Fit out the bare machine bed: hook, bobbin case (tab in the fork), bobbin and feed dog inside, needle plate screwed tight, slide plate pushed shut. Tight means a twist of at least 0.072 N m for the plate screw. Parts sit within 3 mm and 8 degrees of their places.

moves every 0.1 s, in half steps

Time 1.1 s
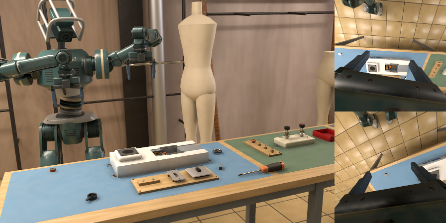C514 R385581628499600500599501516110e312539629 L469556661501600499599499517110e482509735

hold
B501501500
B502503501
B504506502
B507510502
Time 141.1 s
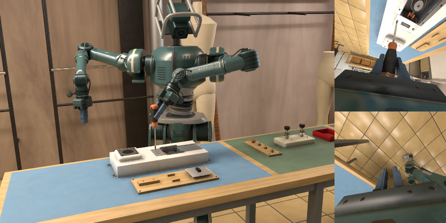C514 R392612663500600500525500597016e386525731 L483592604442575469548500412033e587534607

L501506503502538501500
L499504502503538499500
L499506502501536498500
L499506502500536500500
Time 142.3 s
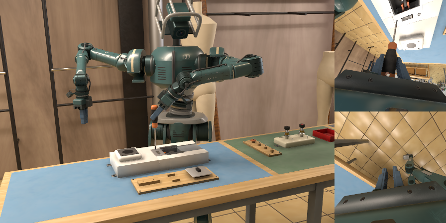C514 R393612663500600500525500597016e386525731 L483592604437576519473502404033e590541607

L499504502497538501500
L499502502497540501500
L500502500499540502500
L500502500499538502500
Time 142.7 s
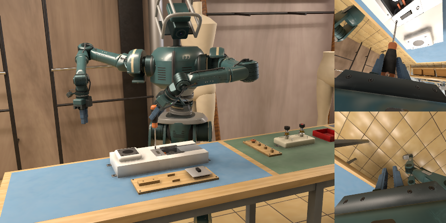C514 R393612663500600500525500597016e386525731 L483593605446575537446502416033e585546606

L499502502499526502500
hold
hold
L499502502499494502500
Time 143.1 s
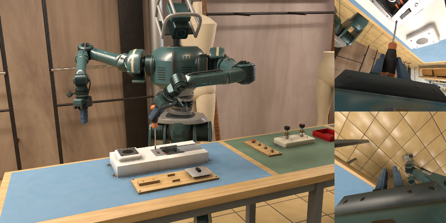C514 R393612663500600500525500597016e386525731 L483593605450575542437502422033e582547606

L497500501499488502500
L498490499499490502500e508486501
L501478498500494500500
L515464495506486496500
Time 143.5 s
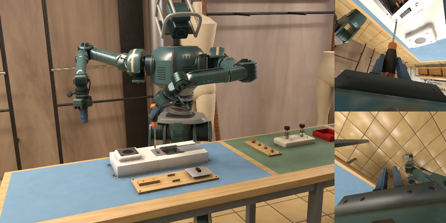C514 R392612663500600500525500597016e386524731 L483590605447575538442501418033e584545606

L534464489513472488500
L556480481522456482500
L573500476529442479500
L583512473534436478500e576482531
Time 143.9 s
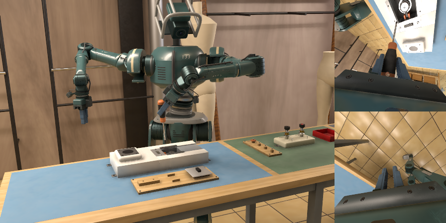C514 R392612663500600500525500597016e386525731 L494586601444576533470518406033e595540609

L583514473536434479500e575480534
L581516473537434480500
L583520471537434482500
L583526471536432484500
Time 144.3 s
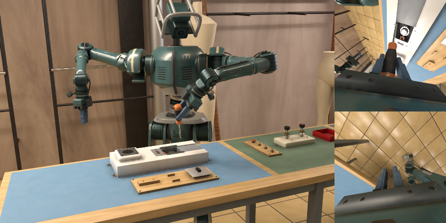C514 R392612663500600500525500597016e386524731 L511590595441577525520544412033e610538616

L581526471537432486500
L581528473539434487500e551500541
L583530473539434487500e547498541
L583530471538434489500e544502542
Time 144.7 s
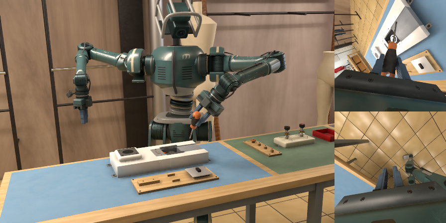C514 R392612663500600500525500597016e386524731 L529596589438577516560560447033e621538625

L583534471539434493500e543508544
L581534471540434496500
L581534471540434496500
L583536473540434496500
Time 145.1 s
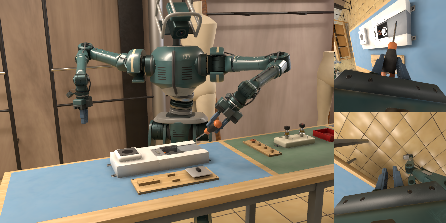C514 R393612663500600500525500597016e386525731 L546603583435576507576565500033e629541634

L583536471541434498500
L583536471542434501500
L581534471542434503500e514504525
L581536473541434505500e515506523
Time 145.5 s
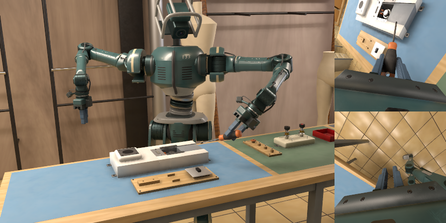C514 R393612663500600500525500597016e386525731 L564610578434575498563557553033e634543640

L583538471542434507500e514516520
L583544471542436507500e506520513
L583548471543436510500e502522507
L581550471543436512500e499524502
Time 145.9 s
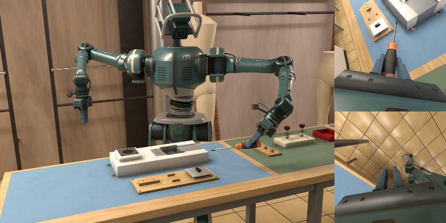C514 R393612663500600500525500597016e386525731 L581619572432573489524537590033e636546643

L583550471542438514500e496530499
L579550472540440513500e494536493
L573550476537446514500e490538492
L551544483526460510500e491538490
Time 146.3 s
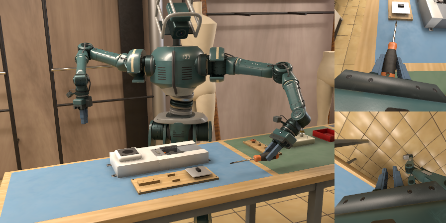C514 R393612663500600500525500597016e386525731 L598630566432571480480508598033e635554642

L529538490515478506500
L513526494506490502500
L505512498502496501500
hold
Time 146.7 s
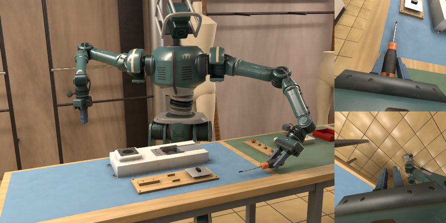C514 R393612663500600500525500597016e386525731 L602636565432570478469501595033e633558640

hold
L500500500499500502500
hold
hold
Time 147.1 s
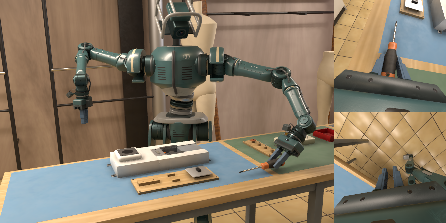C514 R393612663500600500525500597016e386525731 L602636565432570478469500595033e633558640

L497512501499502502500e496518499
L497522501e493528495
L497524501499502502500e493528497
L498514499
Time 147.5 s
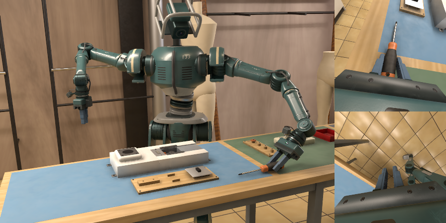C514 R393612663500600500525500597016e386525731 L602639565431569478470500596033e632562640

L500508500
hold
hold
hold
L500502500502500501513
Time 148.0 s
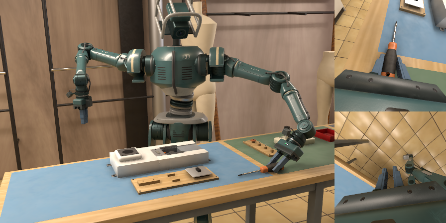C514 R392612663500600500525500597016e386525731 L602640565431569478471501596033e631563640

hold
hold
hold
L500496500
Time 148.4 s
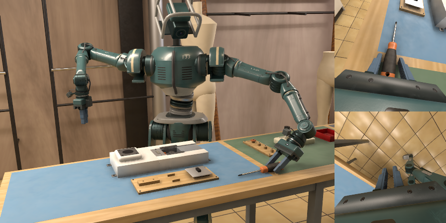C514 R392612663500600500525500597016e386525731 L602640565430569479471500596046e631563640

L500486500
L500472500
L500460500
L486454497496506494500
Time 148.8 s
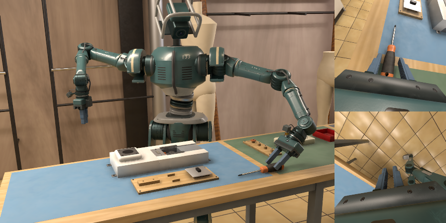C514 R393612663500600500525500597016e386525731 L602635565430569479470500596046e633560641

L463450495489516483500
L432460494481530471488
L403476491474544462500
L383492488470554455500
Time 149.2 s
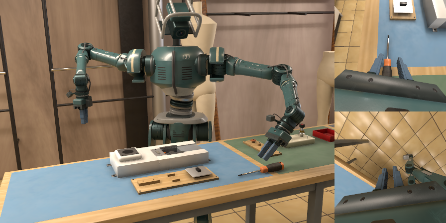C514 R393612663500600500525500597016e386525731 L589627564440578482492516598035e634555641

L376498488473560453500
L378500489476564455500
L381500487481566454500
L381500487485568456500
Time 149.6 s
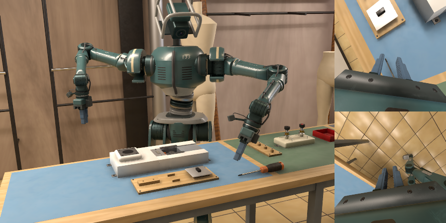C514 R393612663500600500525500597016e386525731 L563627561463592489543527586034e622554627

L383500488488568457500
L383500488493568461500
L387498488499566463500
L405496490501556468500e374490448
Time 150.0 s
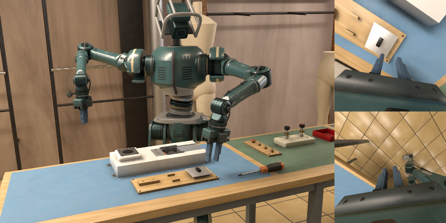C514 R393612663500600500525500597016e386525731 L539626558488599497584512553034e597553610

L430498493502542477500e402490470
L459498495502526488500
L479500499502512494500
L492500499501504498500
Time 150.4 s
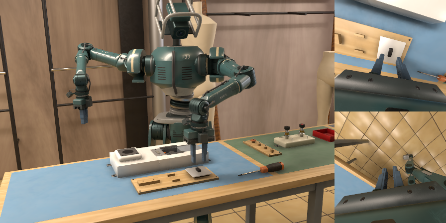C514 R393612663500600500525500597016e386525731 L528626557500600500594500534034e582552606

hold
hold
L501526503500500500487
L500548504500502500500
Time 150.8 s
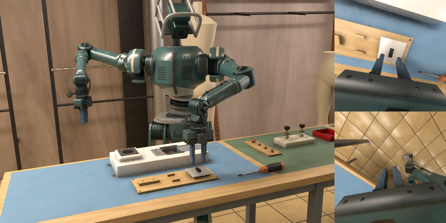C514 R392612663500600500525500597016e386525731 L528627557500600500594500533032e581553606

L501544503
L500526500
L500516500
L500514500
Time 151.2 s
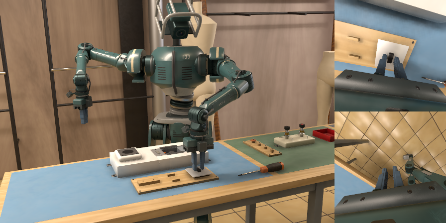C514 R392612663500600500525500597016e386525731 L528635557500600500595500533021e580557606

L500510500
L500504500
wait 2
L500498500500500500479
hold
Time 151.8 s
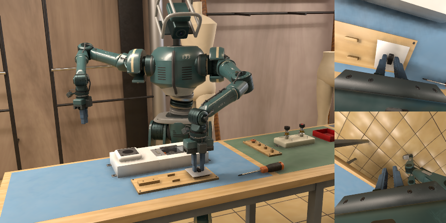C514 R392612663500600500525500597016e386525731 L528636557500600500595500532021e580557606

L500500500
hold
hold
hold
hold
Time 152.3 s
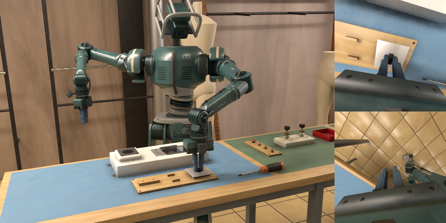C514 R393612663500600500525500597016e386525731 L528636557500600500595500533013e580557606

hold
hold
hold
L500478506
L499456519
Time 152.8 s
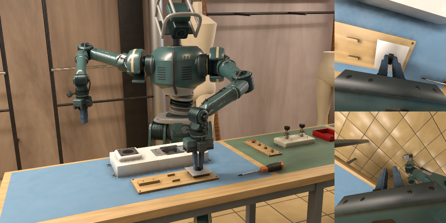C514 R392612663500600500525500597016e386525731 L528633558500600500595500533013e581557606

L495440547498500499500e538454501
L492440578e548456507
L491454599498500499500e546464509
L489472609498498499500
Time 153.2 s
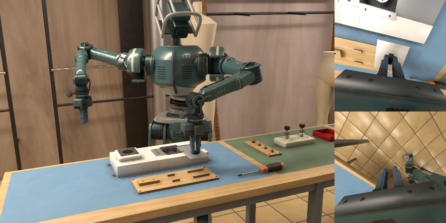C514 R393612663500600500525500597016e386524730 L526623575500600498595500533013e590548607

L489490615
L487494615
L488500613500500500500
L488504607498500499500e500498500
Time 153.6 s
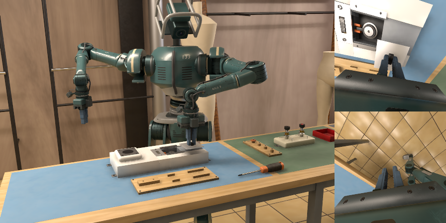C514 R392612663500600500525500597016e386525731 L524622598501600496594501533013e595547609

L491514580
L494520551
L497518525
L498510510
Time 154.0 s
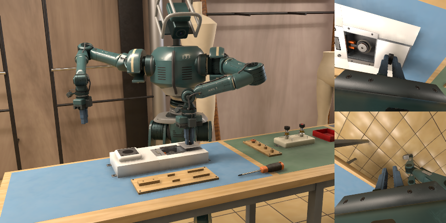C514 R393612663500600500525500597016e386525731 L522626608501600496594501533013e594549609

L499504504
hold
hold
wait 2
L503506497
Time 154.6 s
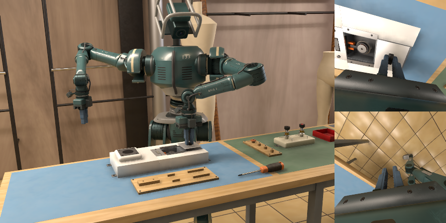C514 R393612663500600500525500597016e386525731 L522626608501600496594501533013e594549609

L503514497501500498500
L503514497
L500508500
L499504504
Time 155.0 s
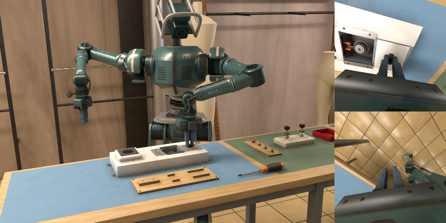C514 R392612663500600500525500597016e386525731 L523629608502600496594500533013e593550609

L498502506502500501500
L499502502506502502500
L498504499507500503500
L498504499505500504500
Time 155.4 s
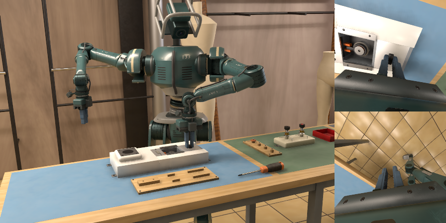C514 R393612663500600500525500597016e386525731 L522629608500600500594500533013e594551609

hold
L500502500502500501500
hold
hold
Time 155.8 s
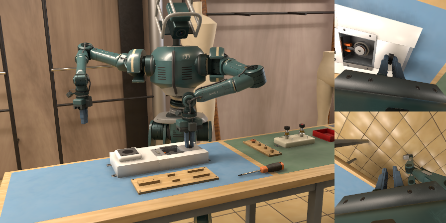C514 R392612663500600500525500597016e386525731 L522629608500600501594500533013e594552609

L493502497
L483502494
L468502488
L455502483
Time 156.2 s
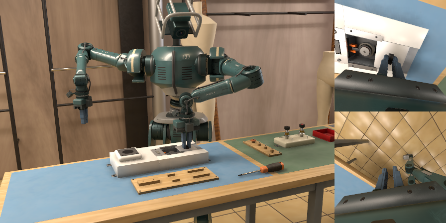C514 R393612663500600500525500597016e386525731 L518629607500600501594500533013e591552608

L445502482e447502487
L443502481
L446500480
L448500480
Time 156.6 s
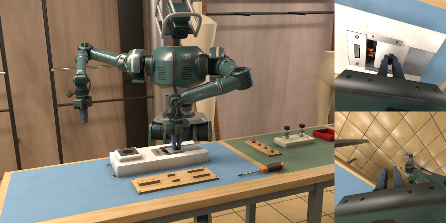C514 R392612663500600500525500597016e386525731 L507630602500600501594500533013e579553605

L459500485
L471500491
L487500495
hold
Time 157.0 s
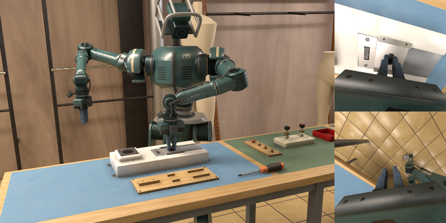C514 R393612663500600500525500597016e386525731 L502630601500600501594499533013e574554605

hold
hold
L499500497499502502510
L501500498
hold
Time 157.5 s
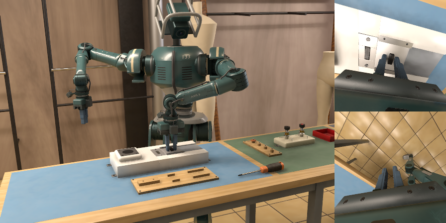C514 R392612663500600500525500597016e386525731 L502630601499600501594500533022e574554605

L502498501
L502486501
L504472501
L511452511
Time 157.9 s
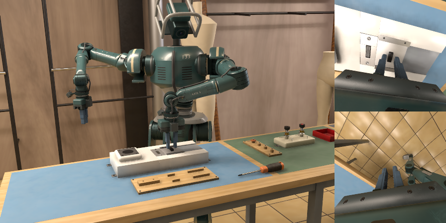C514 R392612663500600500525500597016e386525731 L502626601499600501595500533023e575552605

L524440522501500498538e530462500
L545434540e545456504
Re500500500 L561438555e562458511
L567442561500500500500
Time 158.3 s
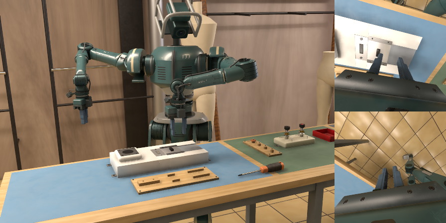C514 R393612663500600500525500597016e386524730 L512612610499600501595500533046e584544606

L566446559
L551458547
L535472532
L519484518501500498500
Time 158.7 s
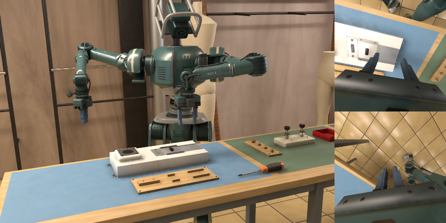C514 R393612663500600500525500597016e386524731 L522604619499600501595500533061e595539609

L509492510
hold
hold
L500500500
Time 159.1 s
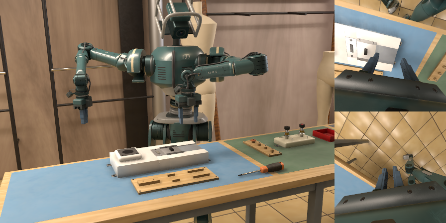C514 R392612663500600500525500597016e386524731 L522604620500600501594500533061e596539610

hold
hold
hold
hold
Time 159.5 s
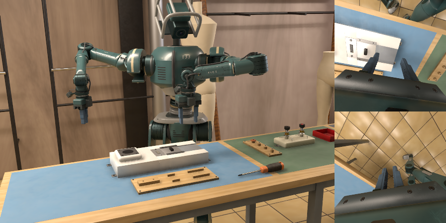C514 R392612663500600500525500597016e386524731 L522604620500600501594500533061e596539610

hold
hold
hold
hold
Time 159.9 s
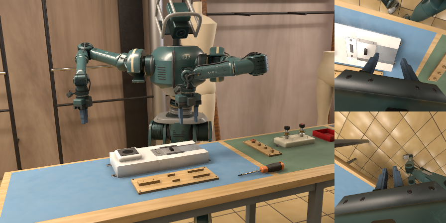C514 R392612663500600500525500597016e386524731 L522604620500600501594500533061e596539610

done
